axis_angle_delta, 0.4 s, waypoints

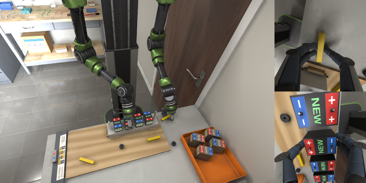R 383 -61 98, -1 0 -100, -100 0 1, 76, tips 0 -46 145, 12 47 147, -12 48 147. L 367 234 23, -5 -1 -100, 96 27 -5, 18, tips 0 18 145, 12 -18 147, -12 -16 147. Base. Camera 852 -163 901, -65 21 -73, 27 96 4

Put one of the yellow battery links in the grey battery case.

right position: 1.3 -2.4 7.2; rotation: 0.01 0.16 -0.99 2.7; gripper: 9.1; thumb: 0.0 -0.9 0.1; index: 0.0 0.6 0.0; middle: 0.0 0.6 0.0
left position: 0.0 0.0 -0.5; rotation: 0.18 -0.98 -0.12 0.1; gripper: 0.0; thumb: 0.0 -0.1 0.0; index: 0.0 0.5 0.0; middle: 0.0 0.3 -0.1
base: 0.0 0.0 0.0
